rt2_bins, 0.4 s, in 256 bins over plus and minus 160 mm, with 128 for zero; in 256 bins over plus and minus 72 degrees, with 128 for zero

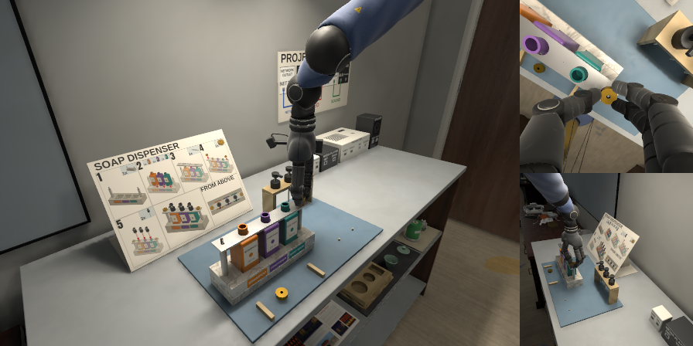R 637 135 987, 0 0 -100, 66 -75 0, 14, tips 0 -19 176, 15 17 177, -15 19 178. Base. Camera 165 552 1341, 77 -48 -42, -54 -84 -3

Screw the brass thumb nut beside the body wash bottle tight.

0 130 129 128 128 128 49 255 128 128 128 128 128 128 128 128 128 128 128 128
